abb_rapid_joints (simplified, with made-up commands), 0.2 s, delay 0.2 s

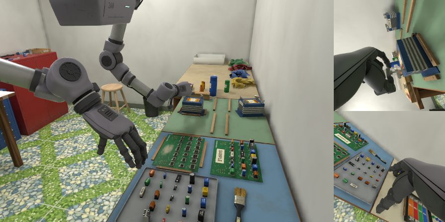R joints -66 53 136 -17 -39 66, 219 -350 1000, 0 0 -100, 100 0 0, 96, tips 15 -12 123, 26 105 124, 5 106 125, -16 106 122, -40 102 103. L joints -29 0 85 -91 -63 54, 232 419 901, -23 88 -42, -94 -32 -16, 13, tips 15 -26 109, 23 -65 109, 5 -45 63, -12 -43 56, -28 -40 51. Torso joints 618. Base. Camera 456 -765 1316, -25 88 -40, 97 26 -2
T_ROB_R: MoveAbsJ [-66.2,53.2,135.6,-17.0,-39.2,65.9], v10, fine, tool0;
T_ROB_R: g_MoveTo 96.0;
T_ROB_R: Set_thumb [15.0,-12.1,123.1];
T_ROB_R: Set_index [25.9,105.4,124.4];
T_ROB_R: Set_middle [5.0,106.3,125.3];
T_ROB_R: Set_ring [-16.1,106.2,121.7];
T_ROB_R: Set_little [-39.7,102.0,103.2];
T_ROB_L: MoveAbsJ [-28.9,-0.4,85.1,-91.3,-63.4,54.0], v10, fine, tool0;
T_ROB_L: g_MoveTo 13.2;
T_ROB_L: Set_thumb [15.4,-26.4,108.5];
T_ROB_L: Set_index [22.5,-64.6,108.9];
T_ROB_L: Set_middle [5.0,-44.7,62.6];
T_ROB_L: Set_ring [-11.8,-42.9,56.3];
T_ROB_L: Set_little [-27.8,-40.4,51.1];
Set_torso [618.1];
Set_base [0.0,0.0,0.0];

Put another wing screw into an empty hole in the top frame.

T_ROB_R: MoveAbsJ [-66.6,54.0,135.5,-17.7,-39.1,67.2], v20, fine, tool0;
T_ROB_R: Set_thumb [15.0,-12.0,123.1];
T_ROB_L: MoveAbsJ [-28.5,-0.3,83.6,-91.6,-63.4,55.1], v30, fine, tool0;
T_ROB_L: g_MoveTo 0.0;
T_ROB_L: Set_thumb [18.3,-39.1,103.6];
T_ROB_L: Set_index [21.5,-55.0,105.3];
T_ROB_L: Set_middle [5.0,-44.7,62.9];
T_ROB_L: Set_ring [-11.6,-42.6,56.6];
T_ROB_L: Set_little [-27.5,-40.2,51.5];
Set_base [0.0,0.1,0.0];
